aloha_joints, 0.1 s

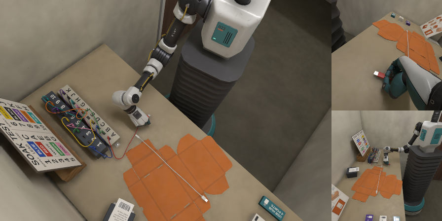R joints 12 11 86 50 -96 -62, 393 -183 828, -23 8 -97, 33 94 0, 0, tips 18 38 107, 19 52 108, 7 44 68, -10 40 60, -21 39 55. Torso joints 458. Base. Camera 819 22 2041, -40 -10 -91, -46 88 11
[0.211, 0.187, 1.506, 0.871, -1.679, -1.076, 0.00, 0.018, 0.038, 0.107, 0.019, 0.052, 0.108, 0.007, 0.044, 0.068, -0.010, 0.040, 0.060, -0.021, 0.039, 0.055, 0.458, 0.000, 0.000, 0.000]

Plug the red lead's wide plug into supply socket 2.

[0.206, 0.199, 1.576, 0.890, -1.722, -1.023, 0.00, 0.018, 0.041, 0.105, 0.020, 0.049, 0.106, 0.007, 0.044, 0.067, -0.010, 0.041, 0.059, -0.021, 0.040, 0.054, 0.458, 0.000, 0.000, 0.000]
